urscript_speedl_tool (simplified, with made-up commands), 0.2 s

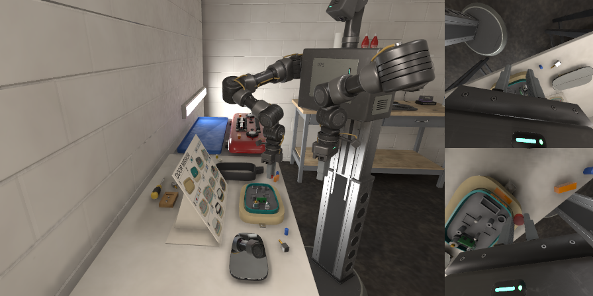R 222 537 1077, 0 100 0, 62 0 79, 21. L 355 412 830, 0 100 -1, -66 -1 -75, 32. Base. Camera 625, 0 35 94, 100 0 0

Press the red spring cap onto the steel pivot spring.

right: speedl(in_tool([-0.076, -0.163, -0.022, 0.00, 0.00, -0.05]), a=5)
right: rq_move(255)
left: speedl(in_tool([0.000, 0.000, 0.000, 0.00, 0.00, 0.00]), a=5)
left: rq_move(180)
set_base([0.000, 0.000, 0.00])
